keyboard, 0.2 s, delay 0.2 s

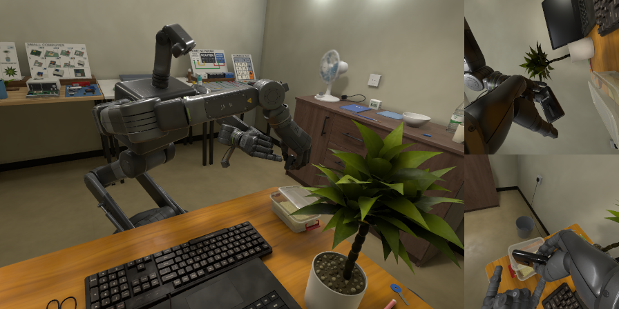R 193 326 664, -2 94 33, 92 15 -37, 12, tips 17 33 124, 21 60 126, 4 60 125, -12 60 121, -27 56 110. L 163 344 707, 95 17 -28, 20 38 90, 64, tips 16 7 125, 15 -101 125, 6 -43 67, -10 -41 59, -22 -40 54. Base. Camera 535, 2 43 90, 100 -6 0

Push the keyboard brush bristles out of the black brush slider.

R> x12 L> a4 f5 w14 q8 j2 z2 ring 0 1 0 little 0 -1 1
